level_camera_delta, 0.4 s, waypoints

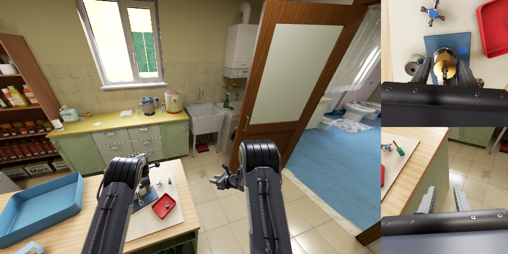R 144 682 522, -51 64 58, 75 0 66, 34. L -275 731 506, 0 100 0, 43 0 -90, 49. Base. Camera 822, 0 51 86, 100 0 0

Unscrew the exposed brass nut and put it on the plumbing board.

R500500500500500500500 L500500500500602500500 B500500500
